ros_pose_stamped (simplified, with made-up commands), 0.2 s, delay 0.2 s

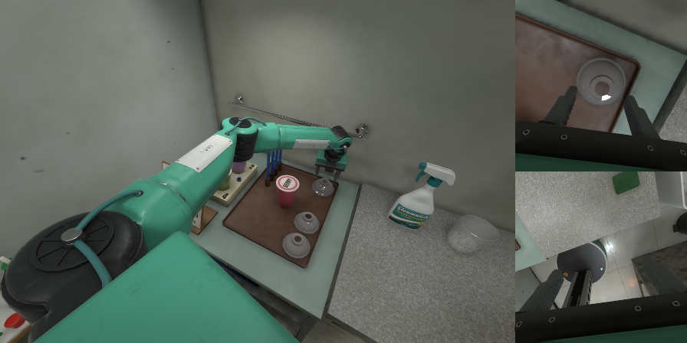R 489 -309 449, 0 0 -100, 0 -100 0, 110. L 794 242 90, 16 6 -99, 35 -94 0, 66. Base. Head 40 42. Camera 120 53 691, 57 48 -67, 64 -77 0
right_pose: {position: {x: 0.4890, y: -0.3086, z: 0.4494}, orientation: {x: -1.000, y: 0.000, z: 0.001, w: 0.001}}
right_gripper: {position: 0.1100}
left_pose: {position: {x: 0.7942, y: 0.2418, z: 0.0898}, orientation: {x: -0.980, y: -0.178, z: -0.084, w: 0.014}}
left_gripper: {position: 0.0664}
base: {forward: 0.0000, left: 0.0000, turn_left: 0.000}
head: {pan: 0.700, tilt: 0.733}

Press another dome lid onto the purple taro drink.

right_pose: {position: {x: 0.4891, y: -0.3088, z: 0.4492}, orientation: {x: -1.000, y: 0.000, z: 0.000, w: 0.000}}
left_pose: {position: {x: 0.7972, y: 0.2410, z: 0.0631}, orientation: {x: -0.980, y: -0.178, z: -0.086, w: 0.012}}
left_gripper: {position: 0.0524}
base: {forward: 0.0001, left: -0.0001, turn_left: 0.000}
